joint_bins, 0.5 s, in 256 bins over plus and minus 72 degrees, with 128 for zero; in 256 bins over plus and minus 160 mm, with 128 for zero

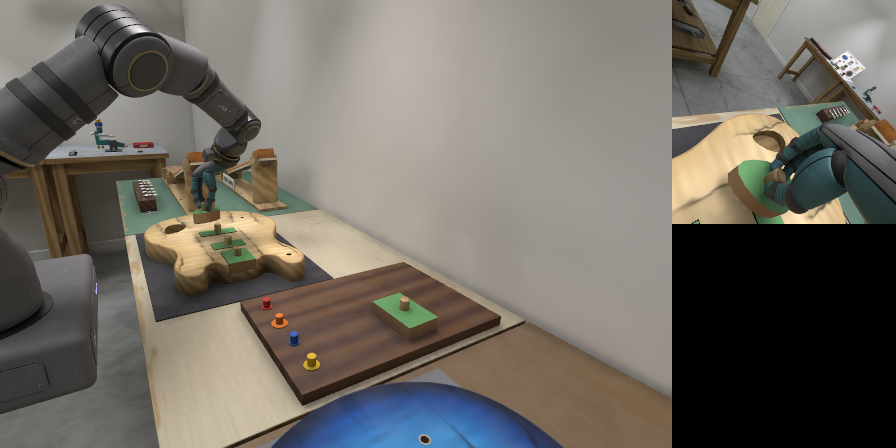R joints 3 47 46 83 6 60 -84, 404 308 127, -8 -3 -100, -42 91 0, 9, tips 13 29 104, 20 51 105, 5 51 104. Torso joints 576. Base. Camera 230 -580 368, 48 82 -32, 86 -50 2

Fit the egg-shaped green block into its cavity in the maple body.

97 146 128 99 117 145 124 0 128 128 128 128 128 128 128 128 128 128 128 128 128
